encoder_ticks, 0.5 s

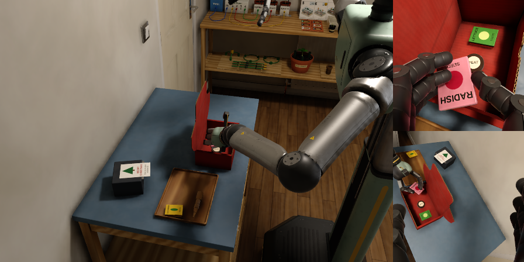R joints 146 72 -101 135 -56 16 -172, 475 -160 569, 59 55 -59, 81 -42 41, 126, tips 0 -75 145, 23 74 147, 0 74 147, -23 74 147. L joints 56 55 -85 110 -25 -9 134, 533 74 125, 36 -66 -65, -93 -25 -26, 22, tips 0 24 144, 23 -16 145, 0 -16 145, -23 -29 147. Torso joints 856. Base. Camera 363 1121 977, 19 -77 -61, -97 -23 -1
3709,2869,894,3585,1407,2231,89,126,0,-75,145,23,74,147,0,74,147,-23,74,147,2686,2671,1083,3301,1761,1944,3568,22,0,24,144,23,-16,145,0,-16,145,-23,-29,147,856,0,0,2048

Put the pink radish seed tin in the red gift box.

3709,2871,894,3587,1408,2230,89,126,0,-75,145,23,74,147,0,74,147,-23,74,147,2755,2495,1065,3136,1641,2108,3456,10,0,17,142,23,-17,145,0,-17,145,-23,-14,143,857,0,0,2048
